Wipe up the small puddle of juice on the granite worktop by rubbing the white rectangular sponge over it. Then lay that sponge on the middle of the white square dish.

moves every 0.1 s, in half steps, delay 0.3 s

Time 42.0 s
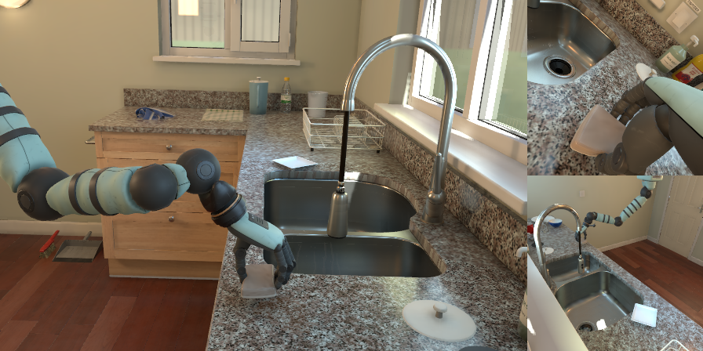C517 R503608444501600500600499510046t515514625i523575625m505575626r487570622l467569610e404575451

R513500600
R512500598
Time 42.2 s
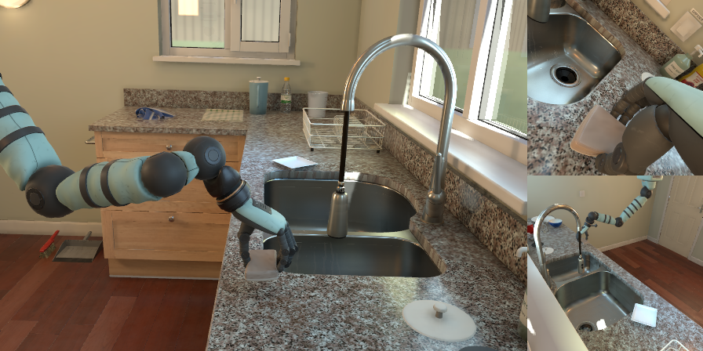C517 R504605454500600500600500510046t515514625i523575625m505575626r487570622l467569610e405575455

R511500596
R512500595
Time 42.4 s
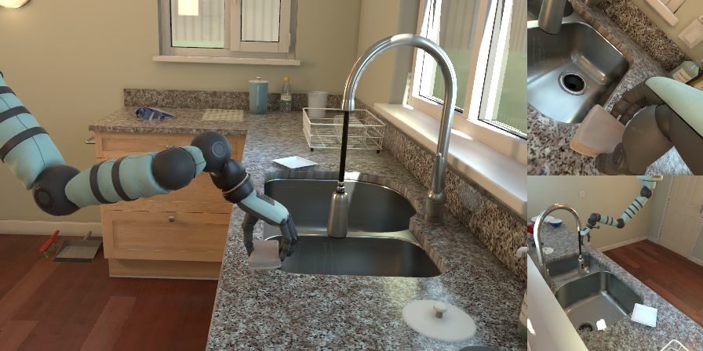C517 R506606465500600500600500510046t515514625i523575625m505575626r487570622l467569610e406576461

R513500592
R511500591
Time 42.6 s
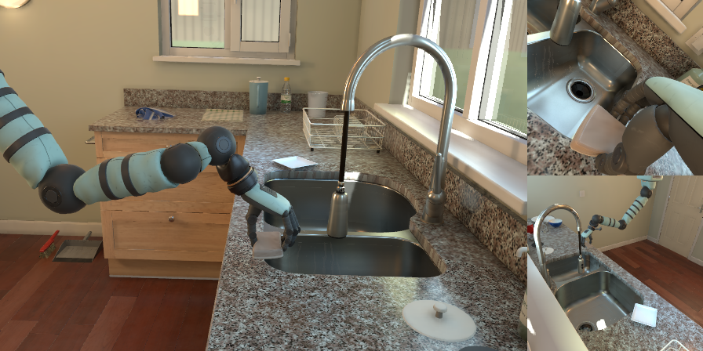C517 R508606479500600500600500510046t515514625i523575625m505575626r487570622l467569610e405578471

R512498588
R511498591
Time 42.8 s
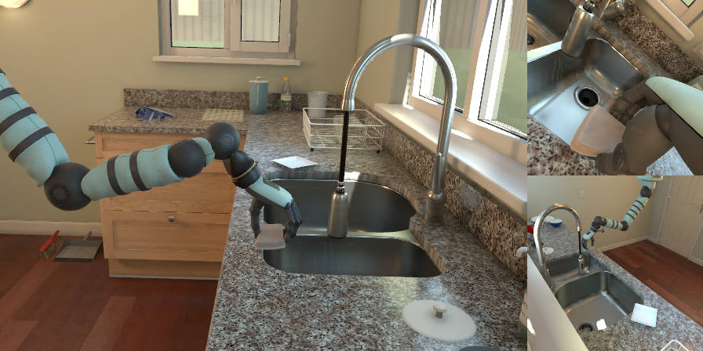C517 R509606489500600500599500510046t515514625i523575625m505575626r487570622l467569610e405579478

R511500594
R511500586
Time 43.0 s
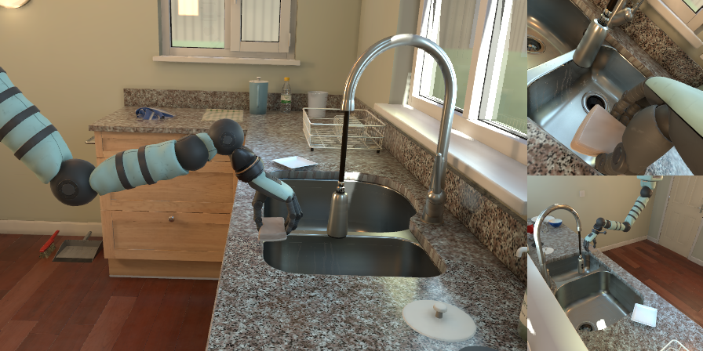C517 R510606497500600500599500510046t515514625i523575625m505575626r487570622l467569610e405579481

R512500575
R508500548
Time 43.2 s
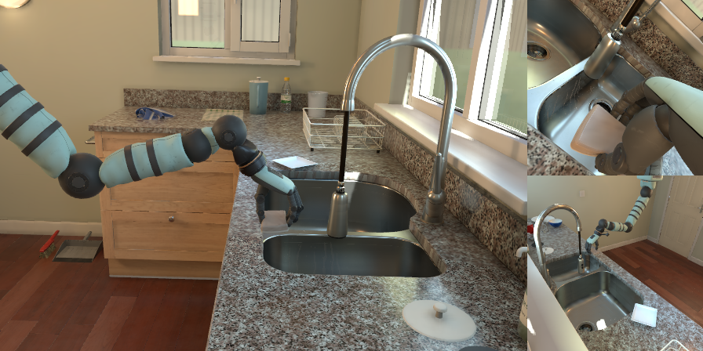C517 R512606510500600500599500510046t515514625i523575625m505575626r487570622l467569610e407576492

R502500519
hold
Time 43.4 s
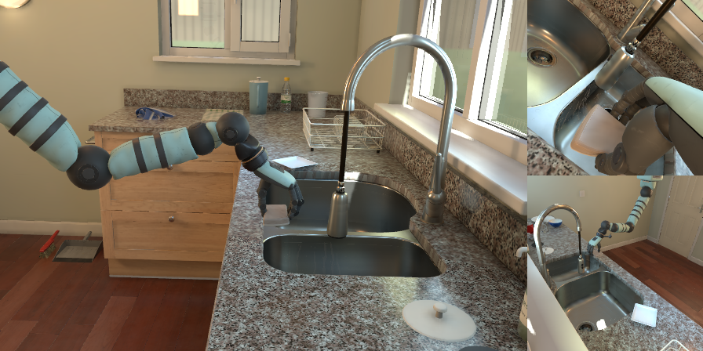C517 R513606518500600500599500510046t515514625i523575625m505575626r487570622l467569610e409574497

hold
hold
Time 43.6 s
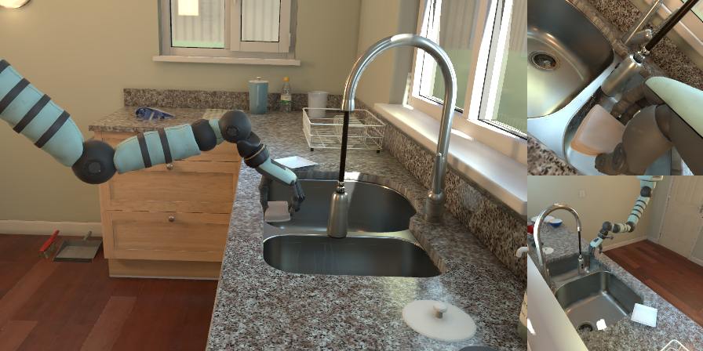C517 R513606521500600500600500510046t515514625i523575625m505575626r487570622l467569610e409573499

B500503500
B500508500
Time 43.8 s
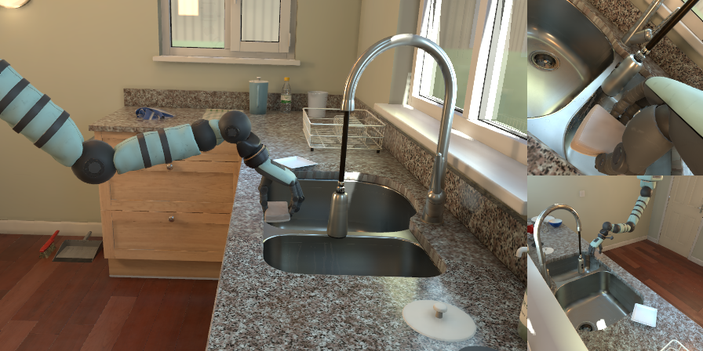C517 R513606521500600500600500510046t515514625i523575625m505575626r487570622l467569610e409573499

B501515500
B501523500
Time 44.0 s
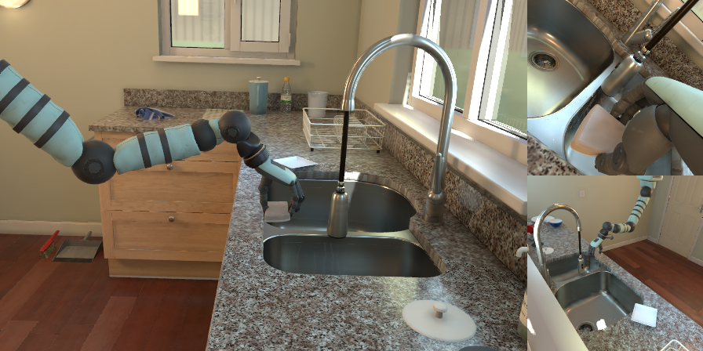C517 R513606521500600500600500510046t515514625i523575625m505575626r487570622l467569610e409573499

B501530501
B501537501
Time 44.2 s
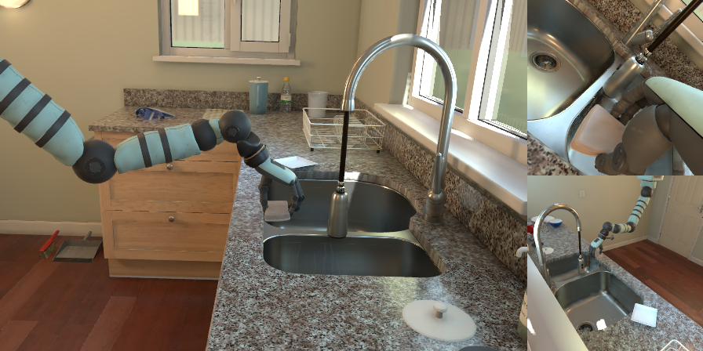C517 R513606524500600500600500510046t515514625i523575625m505575626r487570622l467569610e409573502

B501543500
B501548500
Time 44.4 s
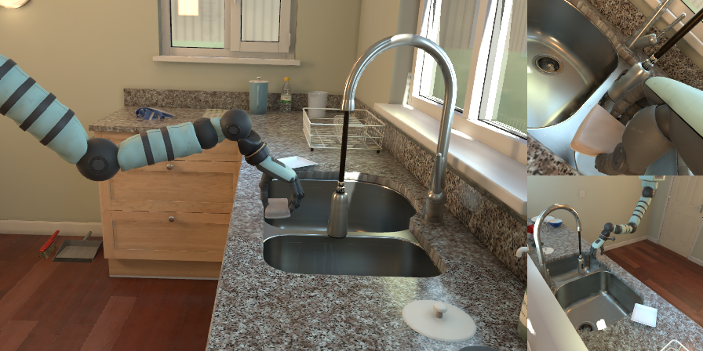C517 R513606529500600500600500510046t515514625i523575625m505575626r487570622l467569610e409573505

B502553501
B502557501
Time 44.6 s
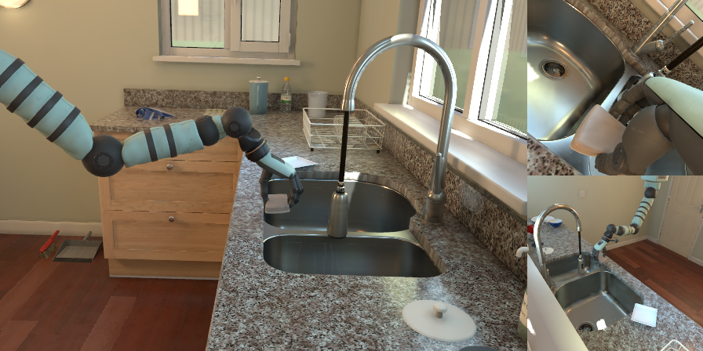C517 R514606540500600500599500510046t515514625i523575625m505575626r487570622l467569610e410573518

B502561501
B502564501
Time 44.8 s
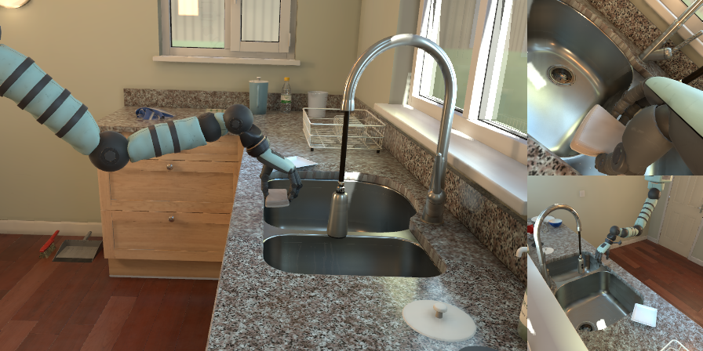C517 R514606552500600500599500510046t515514625i523575625m505575626r487570622l467569610e410573529

B502567501
B502569501
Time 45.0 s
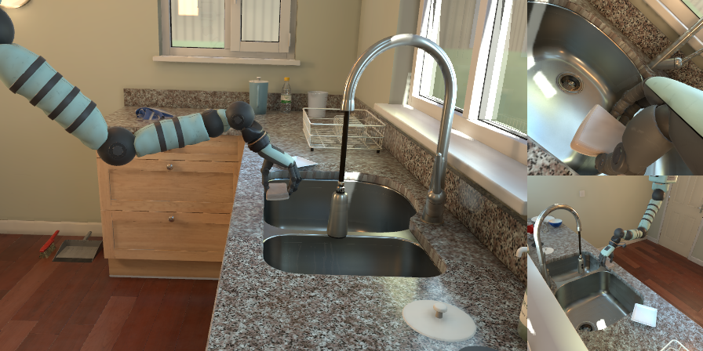C517 R514606566500600500599500510046t515514625i523575625m505575626r487570622l467569610e410573543

B503570501
B503570500
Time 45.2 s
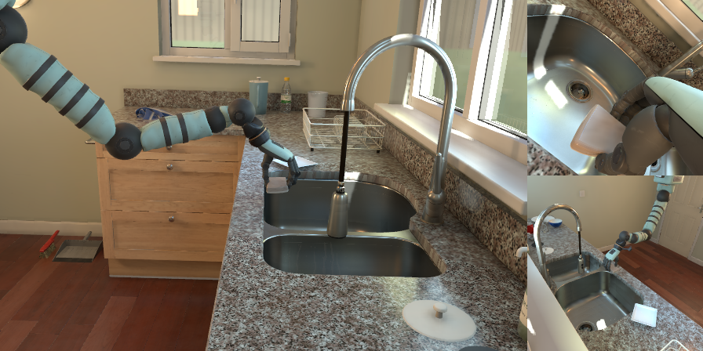C517 R515606577500600500599500510046t515514625i523575625m505575626r487570622l467569610e411573550

B502569500
B502568501
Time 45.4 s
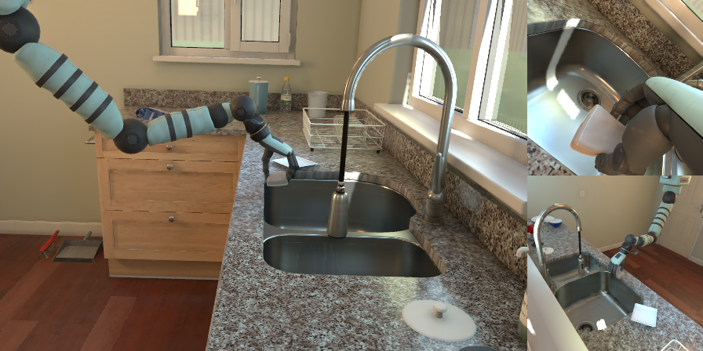C517 R515606593500600500599500511046t515514625i523575625m505575626r487570622l467569610e411573566

B502566501
B502564501
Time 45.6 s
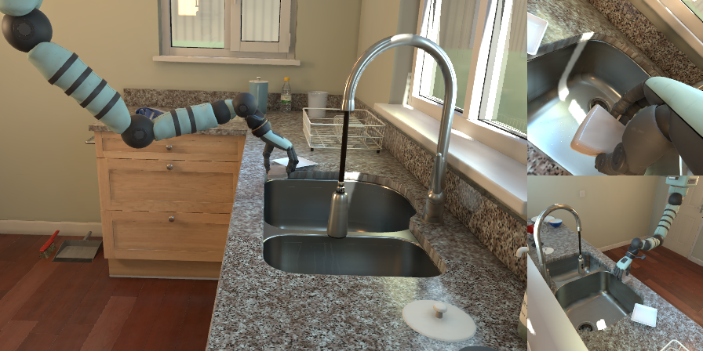C517 R516606613500600500599500511046t515514625i523575625m505575626r487570622l467569610e412573589

B502560501
B502555501
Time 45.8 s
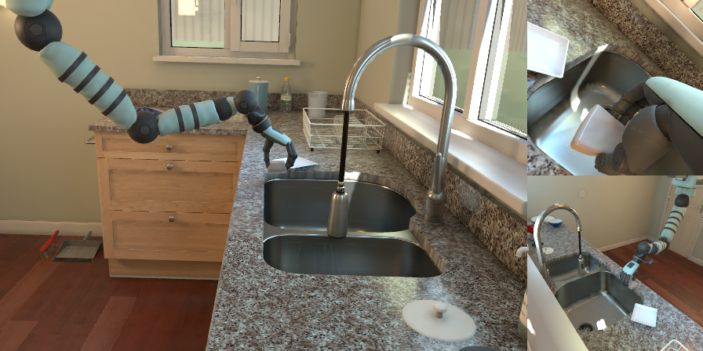C517 R516606624500600500599500511046t515514625i523575625m505575626r487570622l467569610e412573597

B502551500
B501546500
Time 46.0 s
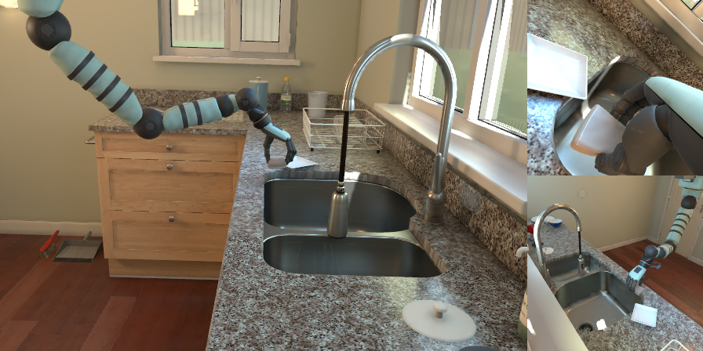C517 R516606642500600500599500511046t515514625i523575625m505575626r487570622l467569610e412573618

B501540501
B501533501
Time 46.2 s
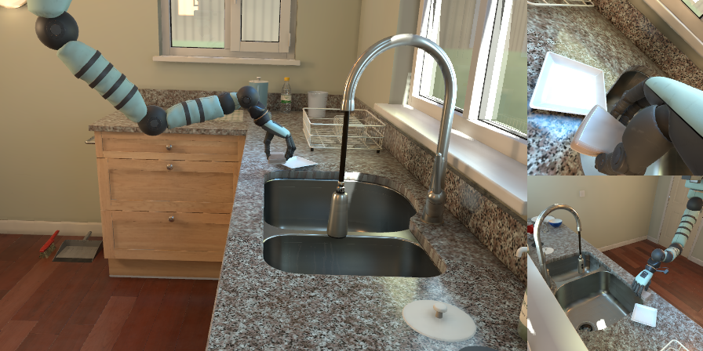C517 R517606653500600500599500511046t515514625i523575625m505575626r487570622l467569610e413573630

B501527500
B501520500
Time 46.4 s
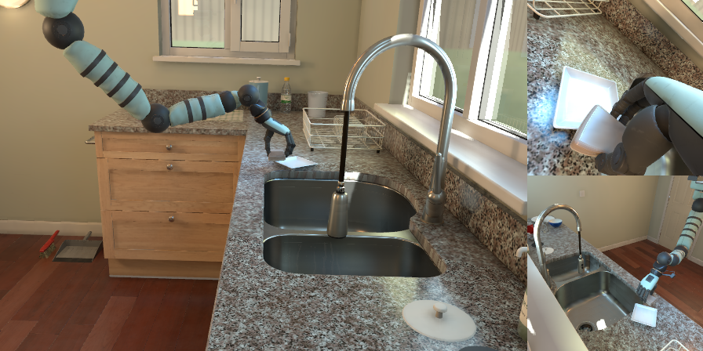C517 R517606661500600500599500511046t515514625i523575625m505575626r487570622l467569610e413573635

B501513500
hold
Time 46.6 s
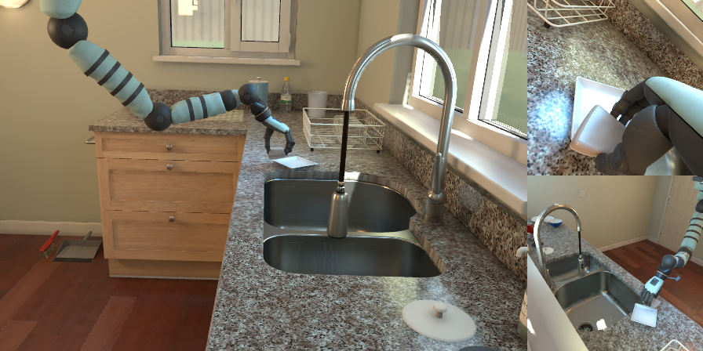C517 R517606669500600500599500511046t515514625i523575625m505575626r487570622l467569610e413573646

hold
hold
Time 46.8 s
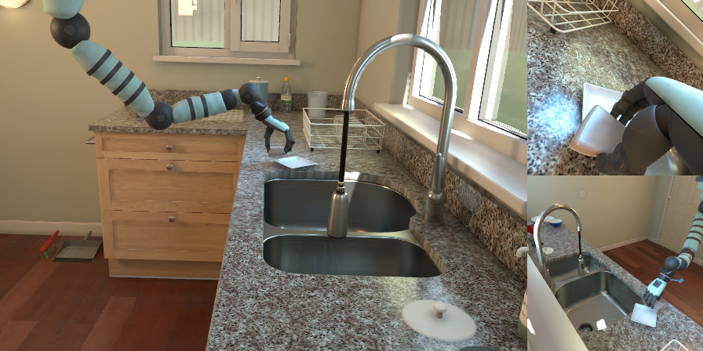C517 R517606672500600500599500511046t515514625i523575625m505575626r487570622l467569610e413573648

hold
hold
